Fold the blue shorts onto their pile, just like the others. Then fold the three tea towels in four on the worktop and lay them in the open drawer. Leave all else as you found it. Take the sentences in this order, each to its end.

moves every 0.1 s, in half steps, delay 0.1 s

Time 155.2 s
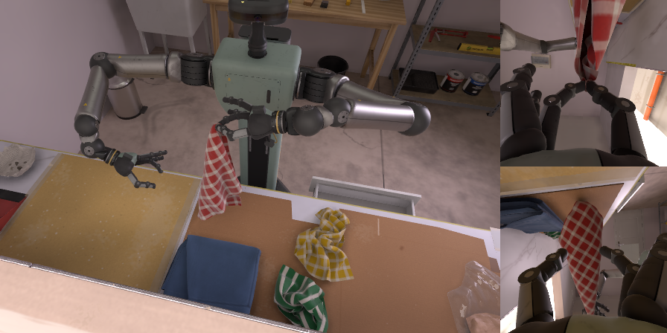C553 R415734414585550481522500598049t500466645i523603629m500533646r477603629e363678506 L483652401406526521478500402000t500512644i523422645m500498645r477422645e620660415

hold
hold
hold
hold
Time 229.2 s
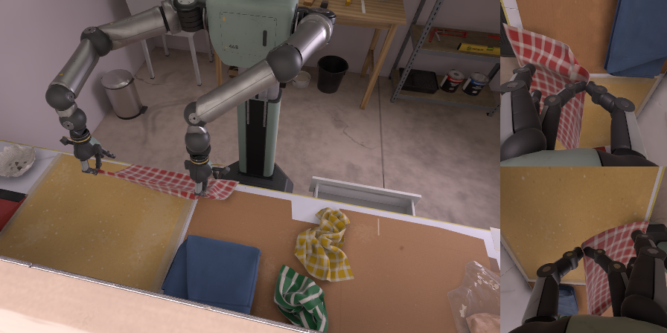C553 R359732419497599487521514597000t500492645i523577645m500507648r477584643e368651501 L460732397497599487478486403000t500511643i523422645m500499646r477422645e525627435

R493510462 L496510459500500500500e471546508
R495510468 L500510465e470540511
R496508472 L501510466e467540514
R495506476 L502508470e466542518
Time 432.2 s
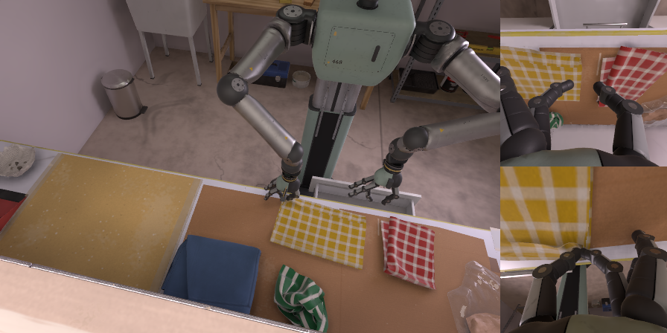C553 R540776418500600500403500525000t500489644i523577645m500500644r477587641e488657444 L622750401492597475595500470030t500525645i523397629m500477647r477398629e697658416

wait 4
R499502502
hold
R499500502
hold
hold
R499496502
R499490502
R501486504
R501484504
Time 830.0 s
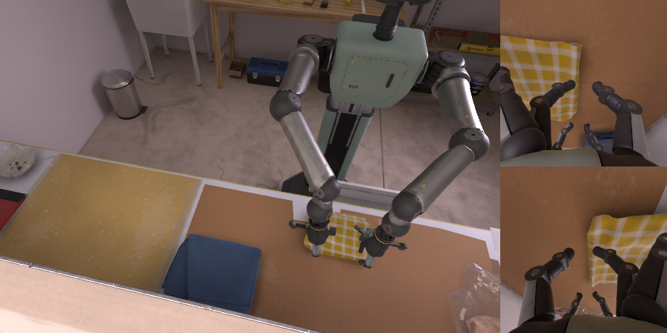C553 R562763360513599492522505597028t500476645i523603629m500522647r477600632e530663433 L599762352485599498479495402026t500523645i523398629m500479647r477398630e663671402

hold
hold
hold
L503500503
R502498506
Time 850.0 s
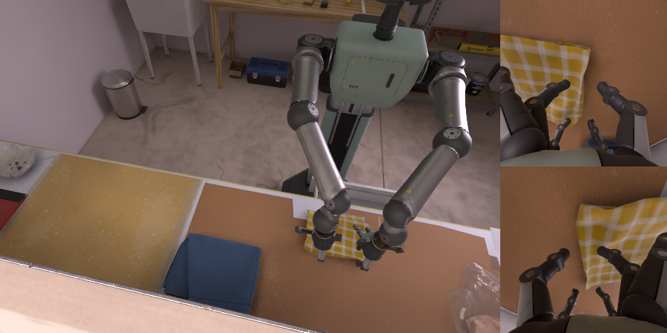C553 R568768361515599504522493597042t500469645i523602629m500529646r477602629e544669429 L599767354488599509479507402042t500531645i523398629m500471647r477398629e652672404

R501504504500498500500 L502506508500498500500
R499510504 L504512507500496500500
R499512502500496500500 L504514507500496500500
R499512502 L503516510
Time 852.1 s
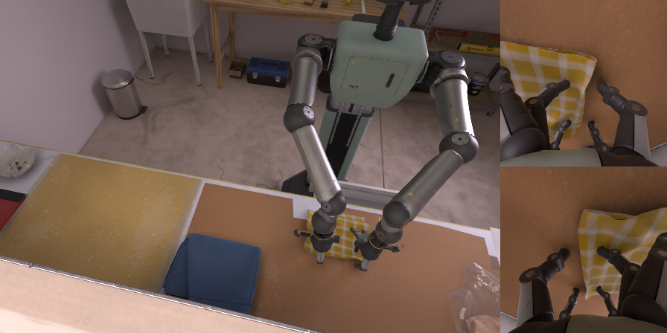C553 R568775360514599499518498598042t500469645i523602629m500529646r477602629e541673429 L600775355487599504483501402042t500531645i523398629m500471647r477398629e659676403

hold
hold
R502498508t500503500m500497500 L502496508t500497500m500504500
R501498510t500505500m500496500 L503496510t500495500m500505500
R501498510m500496500 L503498510m500505500
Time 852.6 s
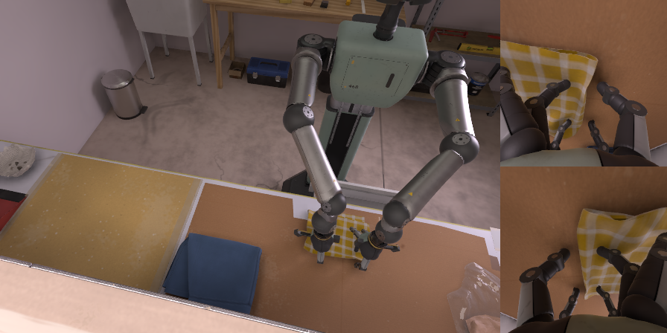C553 R569775361514599500518498598040t500470645i523602629m500528646r477602629e541673429 L600775356487599504483501402039t500530645i523398629m500473647r477398629e659676403

R501498510t500504500m500496500 L503498510t500495500m500505500
R501498510t500504500m500496500 L503498510t500495500m500505500
R501498510t500504500m500496500 L503498510t500495500m500505500
R503498512t500504500m500496500 L503498510t500495500m500505500
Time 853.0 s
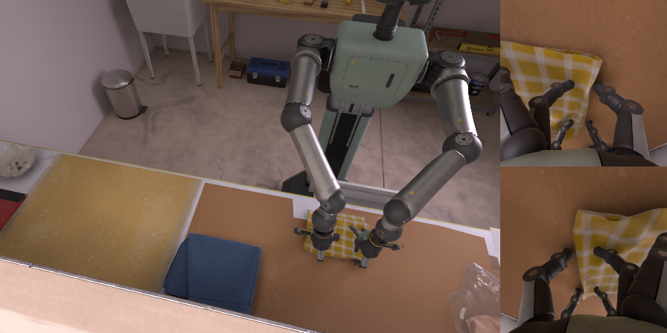C553 R569775362514599499518498598030t500475645i523602629m500523646r477602629e539672430 L600775357487599504483501402028t500524645i523398629m500479647r477398629e661676402

R503498510t500504500m500496500 L501498510t500495500m500505500
R500498508t500504500m500496500 L501498510t500495500m500505500
R501498510t500504500m500496500 L503498510t500495500m500505500
R501498510t500504500m500496500 L504498507t500495500m500505500
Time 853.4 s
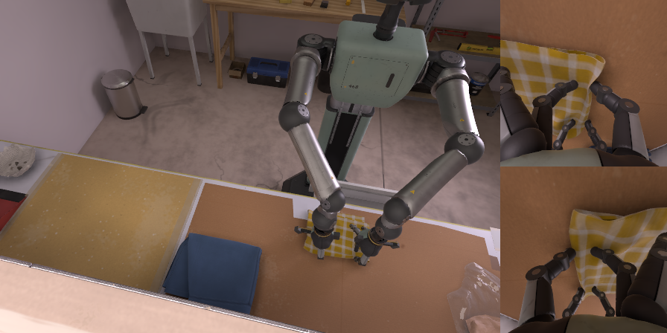C553 R569775364514599499518498598021t500479645i523602629m500518646r477602629e537672430 L600775359487599504483501402017t500519645i523398629m500484647r477398629e662676402

R500498508t500504500m500496500 L502498508t500495500m500505500
R502498508t500504500m500496500 Lt500495500m500505500
Rt500504500m500496500 L502498506t500495500m500505500
Rt500504500m500496500 Lt500495500m500505500
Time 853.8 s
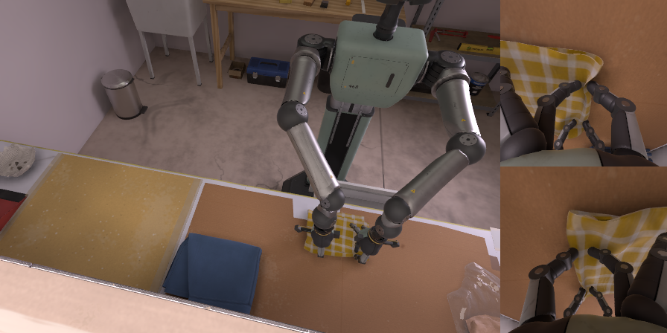C553 R569775365514599500518498598012t500484645i523602629m500513646r477602629e536672430 L601775360487599504483501402005t500513645i523398629m500491647r477398629e664676402

R499498504t500504500m500496500 Lt500495500m500505500
Rt500504500m500496500 L501498504t500495500m500506500
Rt500504500m500496500 Lt500494500m500506500
Rt500504500m500495500 Lt500493499m500507499
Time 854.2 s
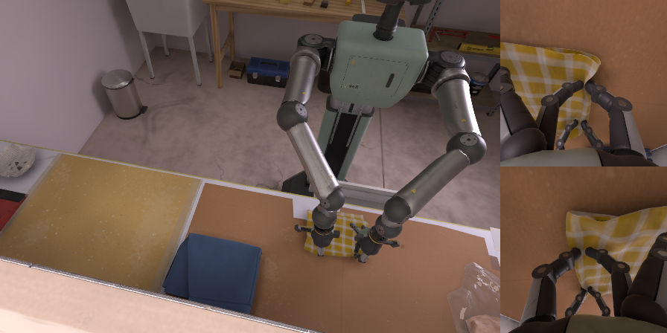C553 R569775365514599500518498598003t500488645i523602629m500509647r477602629e536671431 L601775360487599504483501402000t500511646i523398629m500493648r477398629e664676402

Rt500504500m500495500 Lt500488495i500502502m500517492r500502502
Rt500504500m500495500 Lt500479489i500505504m500530482r500505505
Rt500504500m500495500 L501500504t500472483i500506505m500540472r500506505
Rt500505500m500494500 Lt500472484i500506505r500506505
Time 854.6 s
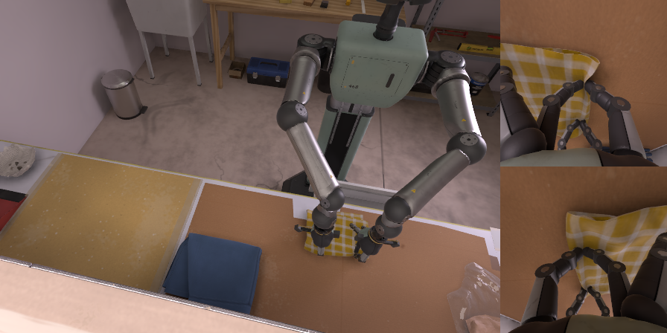C553 R569775365514599500518498598000t500491645i523602629m500505647r477602629e536671431 L601775360487599504483501402000t500510646i523400631m500494648r477400632e664676402

Rt500505500 Li500506505r500506505
Rt500501500m500502499 Li500507505r500507505
R501496504t500497499m500506498 L501496502i500507504r500507505
R501492504t500494499m500510497 L501494502i500507504
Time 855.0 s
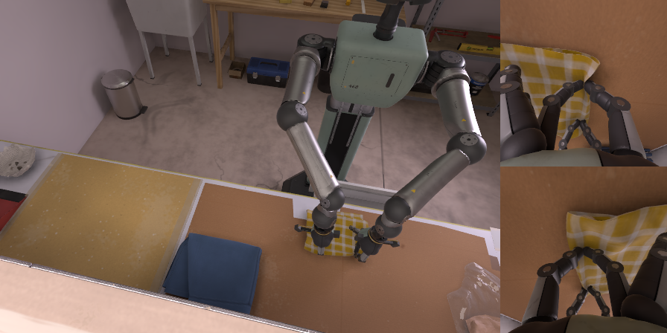C553 R569775365514599500518498598000t500491646i523602629m500506648r477602629e536671431 L601775360487599504483501402000t500509646i523408637m500494648r477408638e664676402

R501484502t500491499m500512498 L501488504i500507504r500505503
R501476502t500489500m500511500 L501482504i500507504
R501472502t500488500m500511501 L502478506i500507504r500503502
R500474500t500487500m500510501 L502476508i500506503r500503502
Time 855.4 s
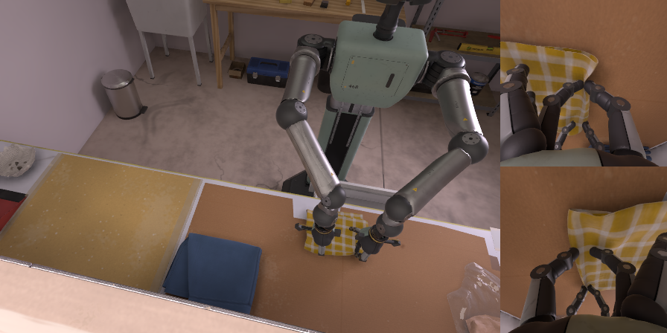C553 R569771365514599500518498598018t500482645i523602629m500518646r477602629e535670431 L601773360487599504483501402000t500509646i523416642m500494648r477414641e664675402

R499476498m500508501 L502474508i500505502
R501476498 L502472508r500501500
R501476496m500503500 L503474510i500502501
R501476496 L503474510r500501500
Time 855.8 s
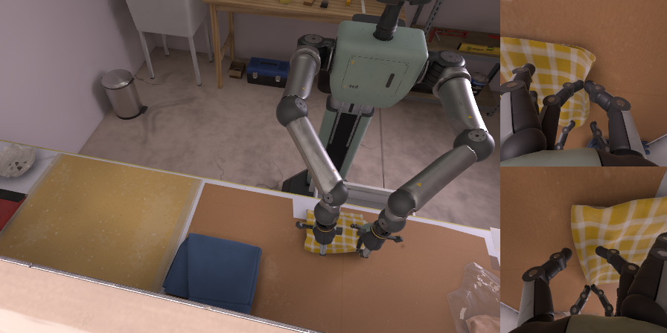C553 R569766364514599500518498598037t500472645i523602629m500527647r477602629e535667431 L601767361487599504483501402000t500509646i523422645m500494648r477416643e667672401

R501478496 L501474510r500503501
R503482495 L501474512r500504502
R503484495t500499500 L501478512r500504502
R503484495 L501480510r500504502
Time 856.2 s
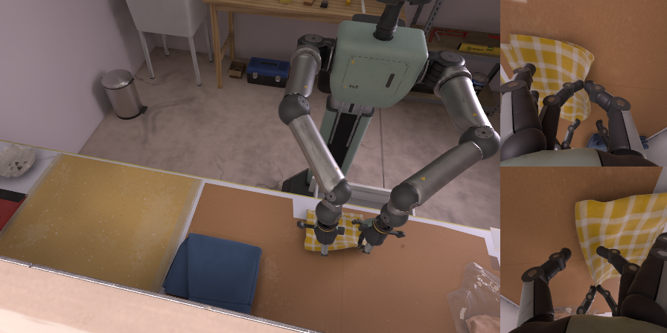C553 R570762362514599500518498598039t500471645i523602629m500528647r477602629e537664430 L601762363487599504483501402000t500509646i523422645m500494648r477420644e670668401

R501488498 L500482508
R500492500 L500486508
hold
hold
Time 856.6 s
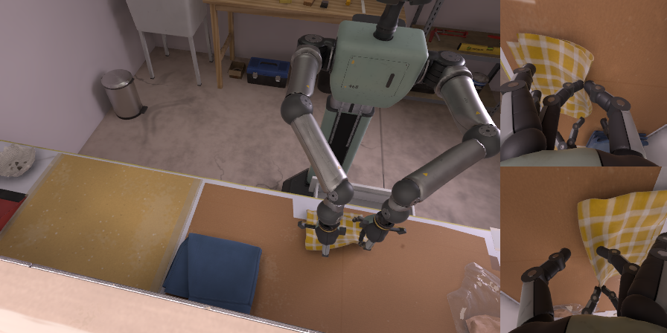C553 R570760361514599500518498598040t500470645i523602629m500528647r477602629e538663430 L601759364487599504483501402000t500509646i523423645m500494648r477422645e671667401

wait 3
L499498502
hold
hold
L501500502
hold
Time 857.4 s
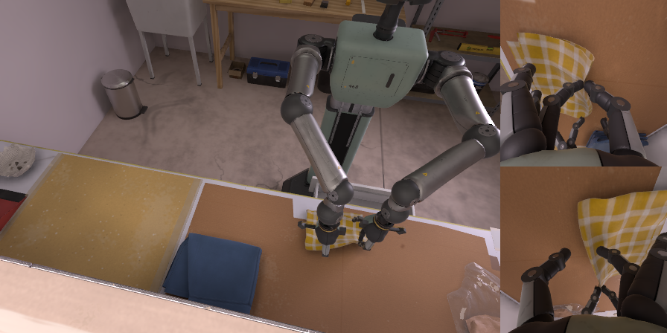C553 R570760361514599500518498598040t500470645i523602629m500528647r477602629e538663430 L601759364487599504483501402000t500509646i523423645m500494648r477422645e670667401

hold
R499498502502500499500
R497500503504498499500
R497506505508494498500
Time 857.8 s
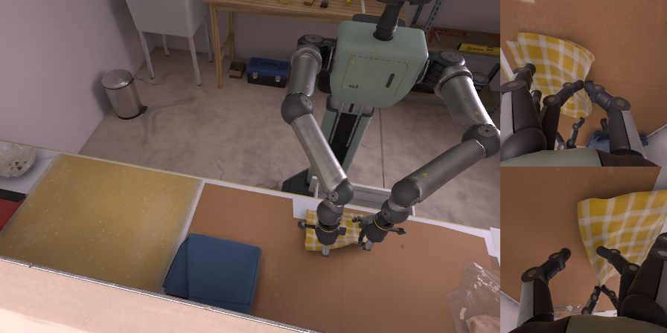C553 R570760361515599501518497598040t500470645i523602629m500528647r477602629e539664430 L601759364487599504483501402000t500509646i523423645m500494648r477422645e670667401

R495510506512492497500
R496514507513492496500
R498516507513492496500
R496522509512494497500
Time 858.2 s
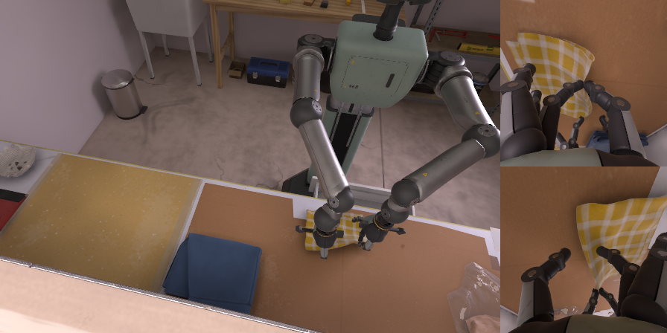C553 R569763361517598511512487598040t500470645i523602629m500528647r477602629e551670427 L601759364487599504483501402000t500509646i523423645m500494648r477422645e670667401

R498522509510494497500
R500528513506494498500
R503534516e518538503
R499530519
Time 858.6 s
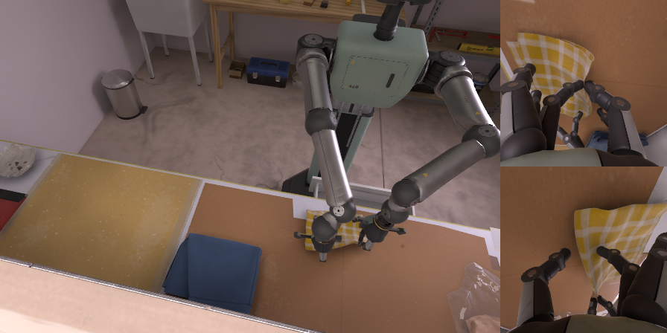C553 R569768362518597517508481598040t500470645i523602629m500528647r477602629e559676427 L601759364487599504483501402000t500509646i523423645m500494648r477422645e670667401

R501520518
R500508513
hold
hold
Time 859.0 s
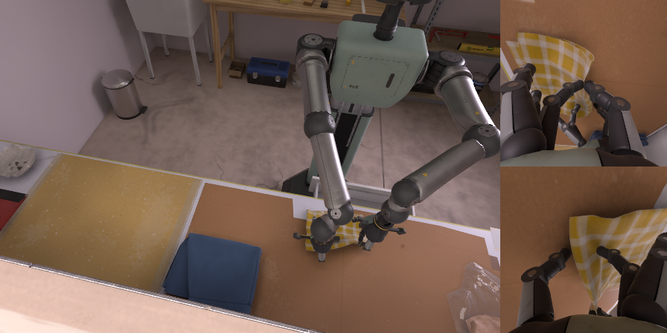C553 R569773364518597517507481598040t500470645i523602629m500528647r477602629e558679428 L601759364487599504483501402000t500509646i523423645m500494648r477422645e670667401

hold
hold
R498498509
hold
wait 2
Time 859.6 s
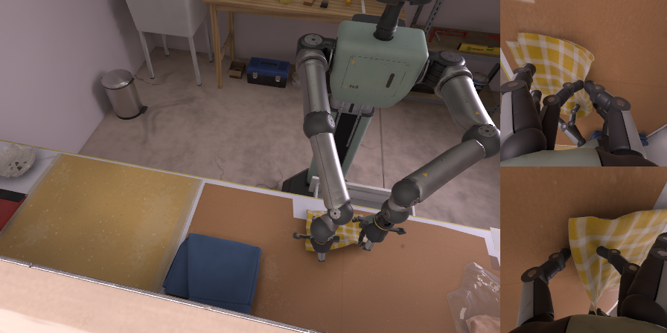C553 R569774364518597517508481598040t500470645i523602629m500528647r477602629e558679428 L601759364487599504483501402000t500509646i523423645m500494648r477422645e670667401

R500496508t500504500m500496500
Rt500506500m500495500
R501498510m500495500
Rt500506500m500495500
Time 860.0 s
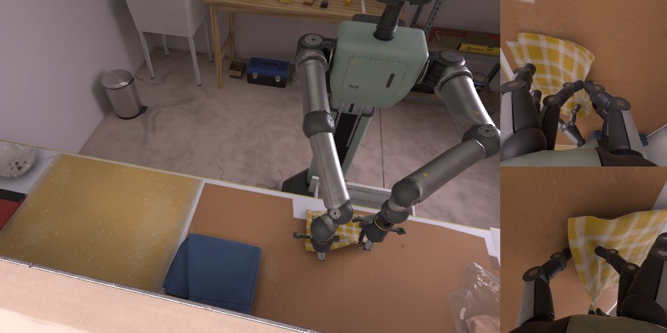C553 R569773365518597517507481598032t500475645i523602629m500524647r477602629e557679428 L601759364487599504483501402000t500509646i523423645m500494648r477422645e670667401

Rt500506500m500495500
R501498510t500506500m500495500
Rt500506500m500495500
Rt500506500m500495500
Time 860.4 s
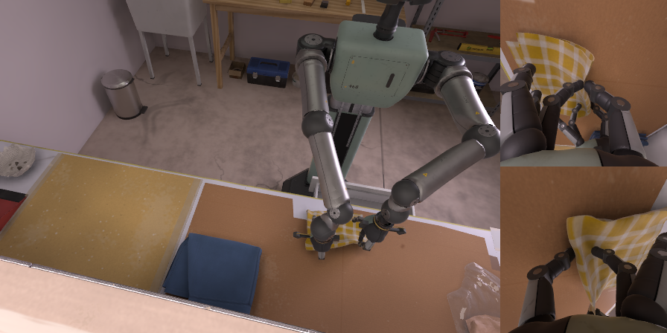C553 R569774365518597517508481598021t500480645i523602629m500519647r477602629e556678428 L601759364487599504483501402000t500509646i523423645m500494648r477422645e670667401

R498496509t500506500m500495500
Rt500506500m500495500
Rt500506500m500495500
R500498506t500506500m500494500
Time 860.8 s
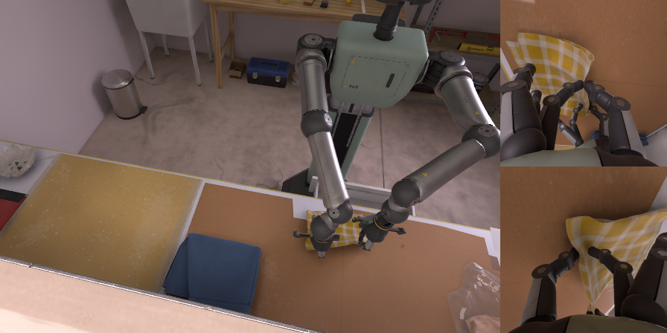C553 R569773366518597517508481598008t500487645i523602629m500513647r477602629e555678428 L601759364487599504483501402000t500509646i523423645m500494648r477422645e670667401

Rt500506500m500494500
Rt500506500m500494500
Rt500506499m500493499
Rt500507499m500492499
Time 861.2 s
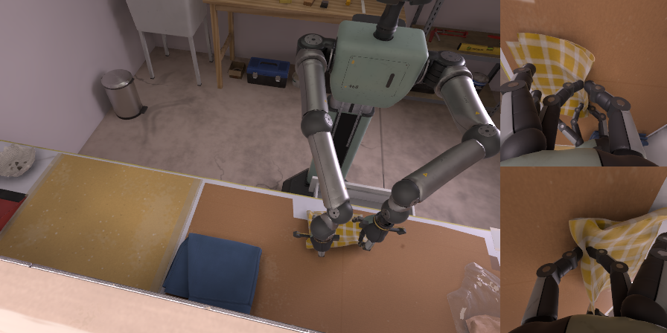C553 R569773366518597517508481598001t500492646i523602629m500510648r477602629e556678428 L601759364487599504483501402000t500509646i523423645m500494648r477422645e670667401

Rt500506497m500490496
Rt500516492i500498502m500476487r500498502
Rt500524486i500494505m500464477r500494505
Rt500527484i500492506m500461474r500493506
Ri500493506r500493505
Ri500494505r500494505
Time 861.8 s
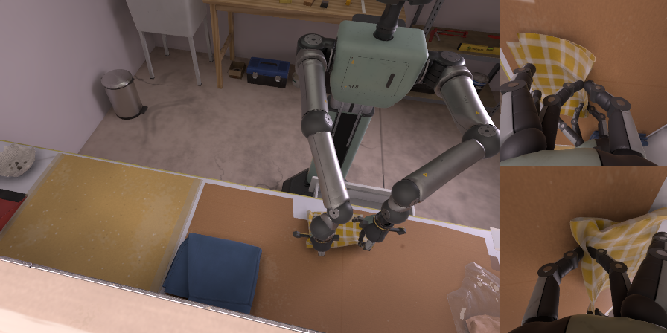C553 R569773366518597517508481598000t500493646i523597634m500509648r477598633e556678428 L601759364487599504483501402000t500509646i523423645m500494648r477422645e670667401

Ri500493504r500493505
R498494509498502501500r500493504
R498486513496502501500i500497502r500495503 L501496504
R497476518494504502500r500495503 L502494506
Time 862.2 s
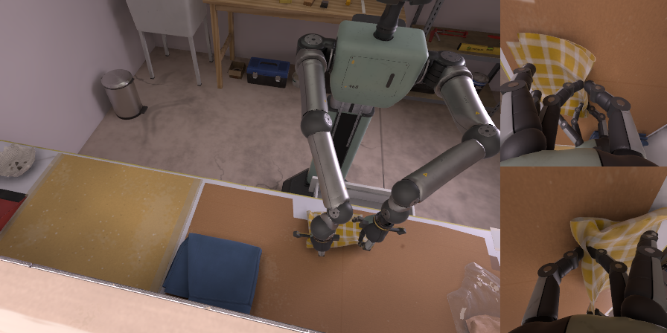C553 R569773366518597517508482598000t500493646i523587641m500509648r477590639e555677428 L601759364487599504483501402000t500509646i523423645m500494648r477422645e670667401

R495468520492504502500r500494503 L500494506
R496466522492504502500 L500492508
R500466521490504503500r500496502 L501492510
R502468522492504502500r500496502 L503490510
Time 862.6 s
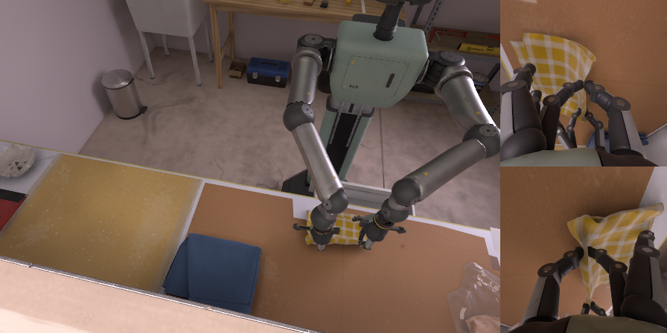C553 R568767368517598511511487599000t500493646i523586642m500509648r477583643e539670430 L601758365487599504483501402000t500509646i523423645m500494648r477422645e671666401

R502468520494504502500r500496502 L505488511
R502468520494506502500 L504486513
R502468520494506502500 L504482513
R502470522494504500500 L505478515
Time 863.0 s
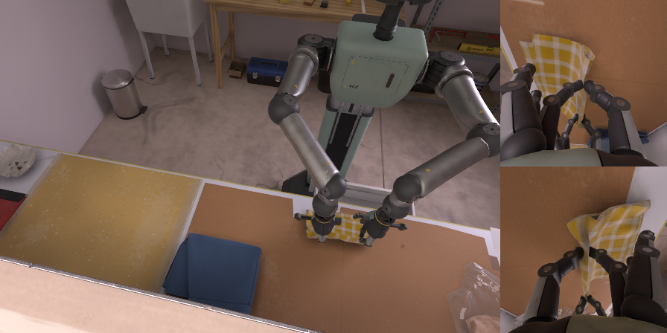C553 R568761372515599504515493599000t500493646i523587642m500509648r477579645e527665433 L602756367487599504483501402000t500509646i523423645m500494648r477422645e673665401

R502472522494504500500 L503476516e504480501
R503476518496504501500 L504480513e502474501
R502484514498502501500e491502505 L503484512e496480501
R502492508
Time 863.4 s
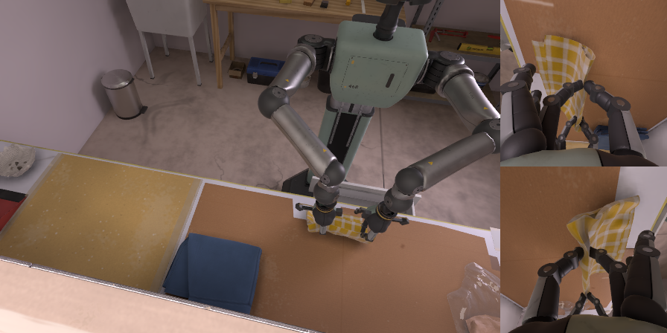C553 R569755376515599500518498598000t500493646i523587642m500509648r477578645e521662437 L602752370487599503483501402000t500509646i523423645m500494648r477422645e675661401

hold
R501498502
hold
L501496504
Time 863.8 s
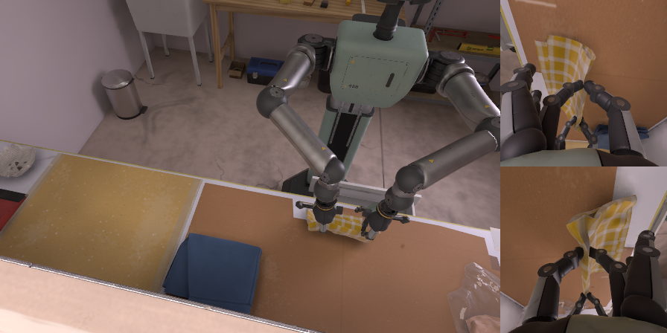C553 R569754377515599500518498598000t500493646i523587641m500509648r477578645e519663437 L603751370487599504483501402000t500509646i523423645m500494648r477422645e675660401

hold
R501498502
R502498499 L501496502
hold
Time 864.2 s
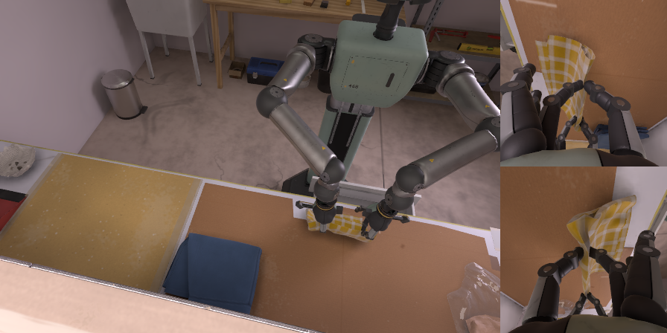C553 R569754377515599499518498598000t500493646i523587641m500509648r477578645e520663437 L603751370487599504483501402000t500509646i523423645m500494648r477422645e675660401

R501498502499500502500
hold
R501498502 L501498504
hold
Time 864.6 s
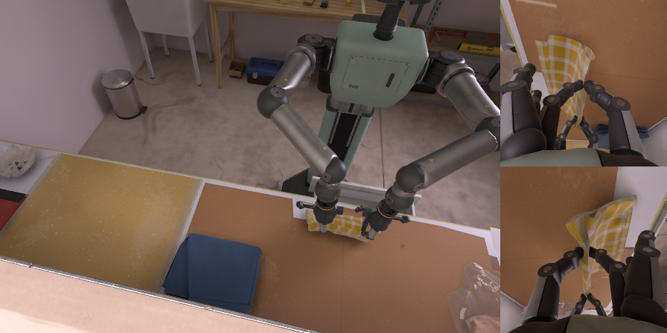C553 R569754376514599499518498598000t500493646i523587641m500509648r477578645e520663437 L603751370487599504483501402000t500509646i523423645m500494648r477422645e675660401

Ri500502499
R501496504 L501496504
R502490508499500498500 L502490508501502502500
R502482514 L505482511
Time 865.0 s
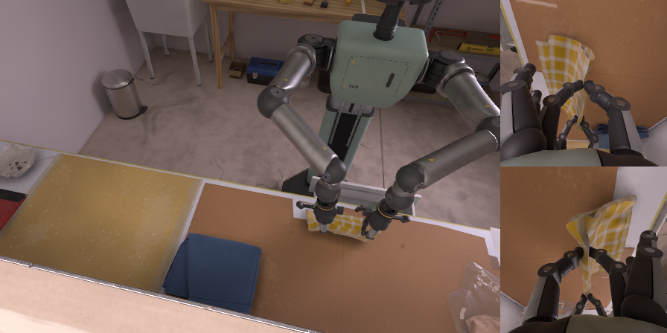C553 R569754376514599499518498598000t500493646i523588641m500509648r477578645e520663437 L603750370487599504482501402000t500509646i523423645m500494648r477422645e676659401

R504476520499502498500 L507476517
R506472521 L506470521501500502500
R507468525499502498500e490472509 L507466525e518480503
R508464529e489466512 L510462526501502502500e516468506
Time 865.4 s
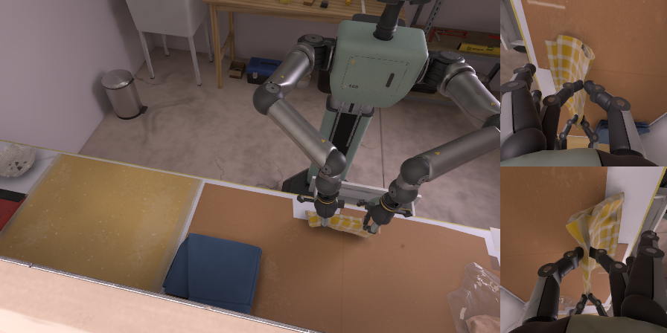C553 R570748381515599498520499598000t500493646i523589640m500509648r477578645e516658440 L604744375485599504482501402000t500509646i523423645m500494648r477422645e681656402

R507462529501500496500e485476513 L510462526501502504500e517466508
R508462529501500496500 L508462527
R508462529501502498500 L508462527
R509466531501502498500e489470514 L508464529502502501500
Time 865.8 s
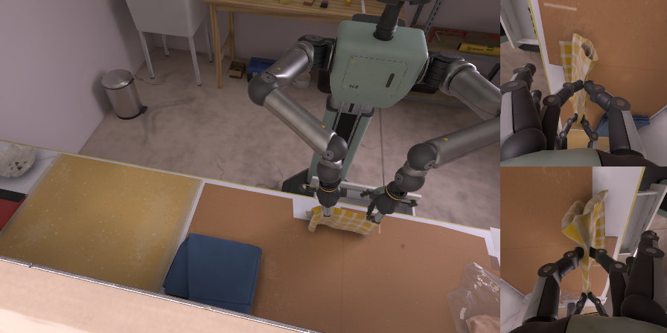C553 R572741386517598498520498598000t500493646i523589640m500509648r477578645e513654442 L606737379484599504481501402000t500509646i523423645m500494648r477422645e684650403

R511466530e493466512 L510464528503502503500
R511464530501502498500e491476513 L510464528e517470509
R511464530501502496500 L510464528501502504500e514464513
R509464531 L510464528503502503500
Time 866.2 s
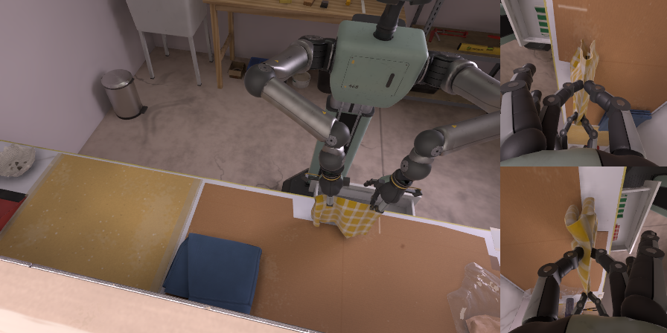C553 R574732393520598498522497598000t500493646i523589640m500509648r477578645e509648447 L608728386482598506479502402000t500509646i523423645m500494648r477422645e691643406

R508464529501500498500 L510464528
R510462526501500498500e493478512 L510464526502500501500
R509460524e496466516 L507464525
R507464523499500498500e498468515 L507462523501500502500e512478511
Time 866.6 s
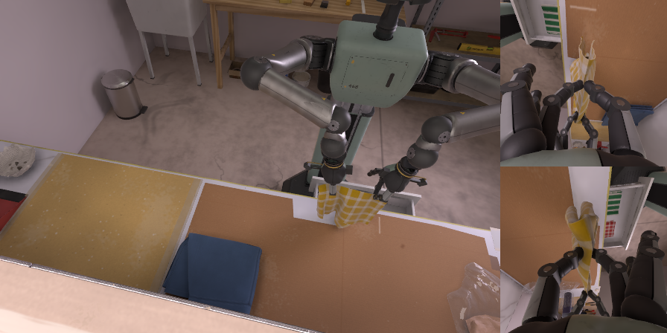C553 R576725398521598499522497598000t500493646i523589640m500509648r477578645e507644449 L610722391480598507479503402000t500509646i523423645m500494648r477422645e694641407

R506466521e495478512 L506466521e510470514
R505472517501500498500e496488507 L505472515501500502500e506472513
R503480510 L503480510e504484507
R502488506 L504488507
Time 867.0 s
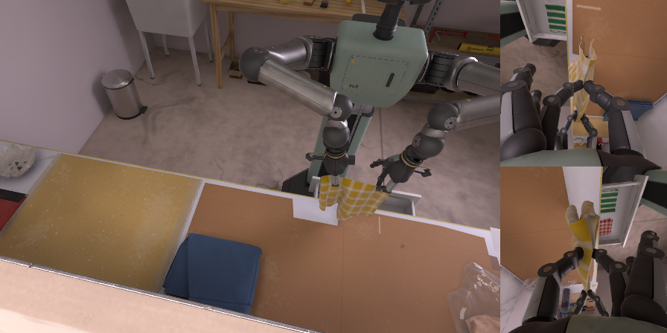C553 R577719402523597499522496598000t500493646i523589640m500509648r477578645e506638452 L611715395479597507479503402000t500509646i523423645m500494648r477422645e697634411

hold
hold
hold
hold
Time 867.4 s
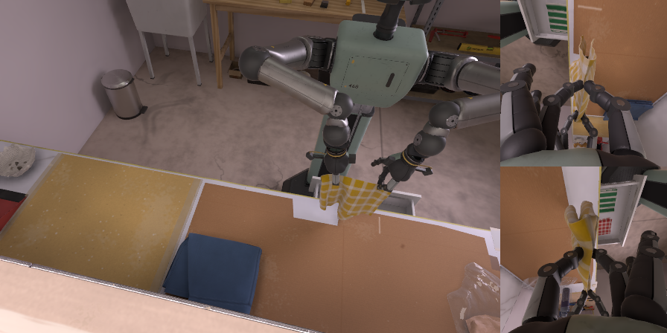C553 R577718402523597499522496598000t500493646i523589640m500509648r477578645e506638453 L611714395479597508479503402000t500509646i523423645m500494648r477422645e698634411

hold
L499500502
L498502501
hold
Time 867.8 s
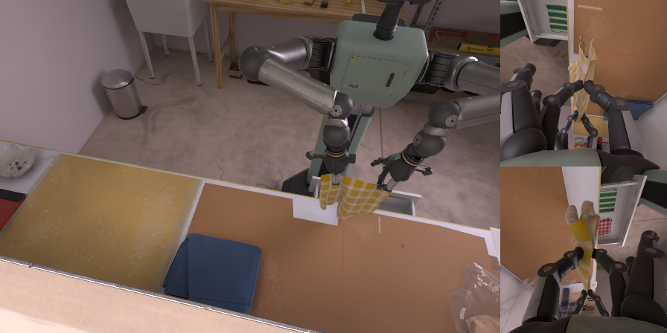C553 R577718402523597499522496598000t500493646i523589640m500509648r477578645e506638453 L611714395479597508479503402000t500509646i523423645m500494648r477422645e697634411

hold
L501498504
hold
hold
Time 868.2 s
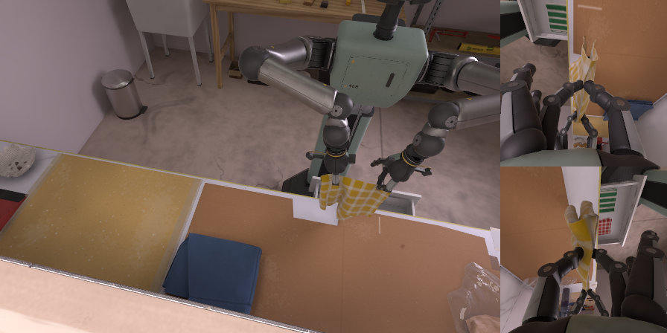C553 R577718402523597499522496598000t500493646i523589640m500509648r477578645e506638453 L611715395479597508479503402000t500509646i523423645m500494648r477422645e697634411

hold
hold
hold
hold
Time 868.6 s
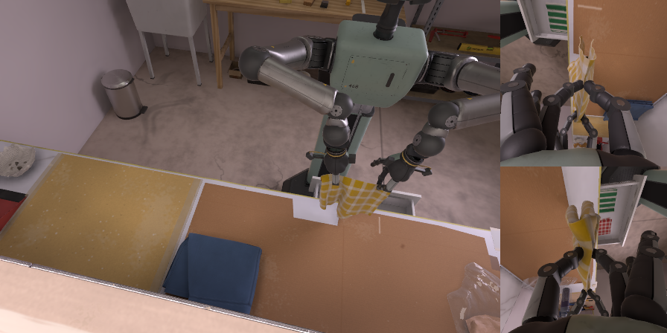C553 R577718402523597499522496598000t500493646i523589640m500509648r477578645e506638453 L611715395479597508479503402000t500509646i523423645m500494648r477422645e697634411

hold
hold
hold
hold
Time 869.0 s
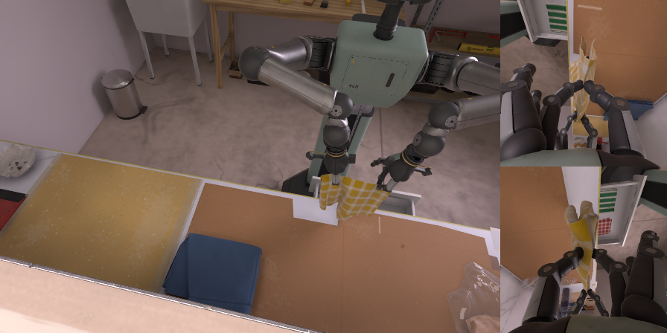C553 R577718402523597499522496598000t500493646i523589640m500509648r477578645e506638453 L611715395479597508479503402000t500509646i523423645m500494648r477422645e697634411

hold
hold
hold
hold
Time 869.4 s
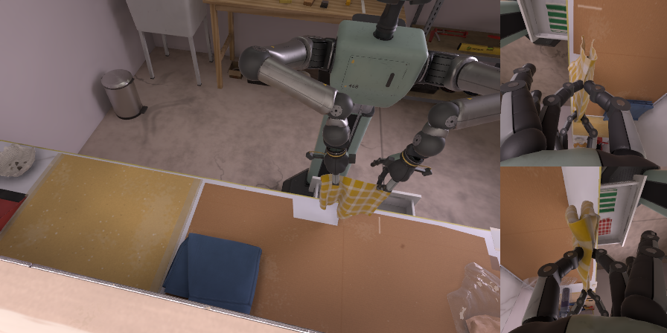C553 R577718402523597499522496598000t500493646i523589640m500509648r477578645e506638453 L611715395479597508479503402000t500509646i523423645m500494648r477422645e697634411

hold
hold
hold
hold
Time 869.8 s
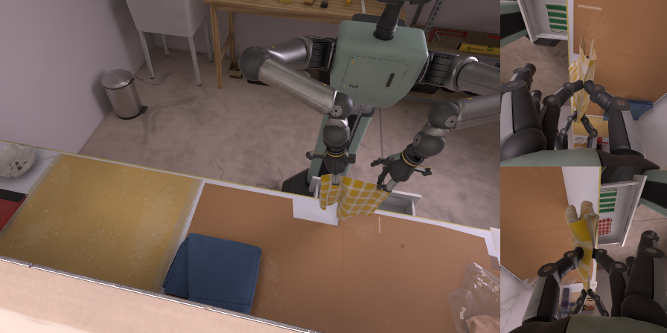C553 R577718402523597499522496598000t500493646i523589640m500509648r477578645e506638453 L611715395479597508479503402000t500509646i523423645m500494648r477422645e697634411

hold
hold
B499500500
B495504500
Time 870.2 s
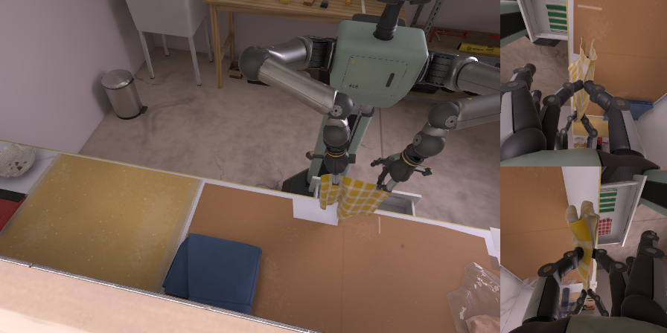C553 R577718402523597499522496598000t500493646i523589640m500509648r477578645e506638453 L611715395479597508479503402000t500509646i523423645m500494648r477422645e697634411

B489510500
R506496505498500501500 B483517500
B476524500
B470530500
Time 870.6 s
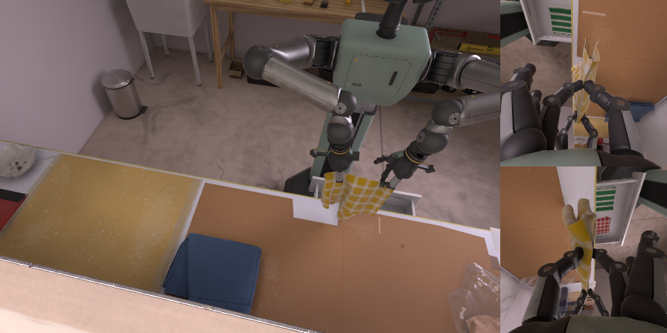C553 R583718406523597499522496598000t500493646i523589640m500509648r477578645e511638456 L616715399479598508479503402000t500509646i523423645m500494648r477422645e702634414

B465536500
R503498503 B461540500
B458543499
B454546499
